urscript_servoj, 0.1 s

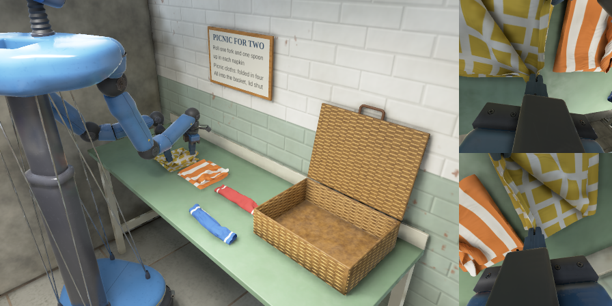R joints 18 14 92 8 -104 -151, 515 -324 882, 8 12 -99, 70 70 14, 2. L joints -50 29 68 11 -90 14, 406 -241 882, -7 -23 -97, -59 -78 22, 2. Torso joints 727. Base. Camera -1054 -1033 1772, 84 27 -47, 29 -96 -3
servoj([0.3126, 0.2475, 1.6130, 0.1434, -1.8226, -2.6277]) # right
rq_move(250) # right
servoj([-0.8723, 0.5133, 1.1927, 0.1992, -1.5712, 0.2477]) # left
rq_move(249) # left
set_torso([0.727])
set_base([0.000, 0.000, 0.0000])

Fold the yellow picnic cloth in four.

servoj([0.3161, 0.2534, 1.5652, 0.1317, -1.8069, -2.6359]) # right
rq_move(246) # right
servoj([-0.8849, 0.5121, 1.1545, 0.1891, -1.5277, 0.2509]) # left
rq_move(245) # left
set_base([0.000, 0.000, -0.0002])
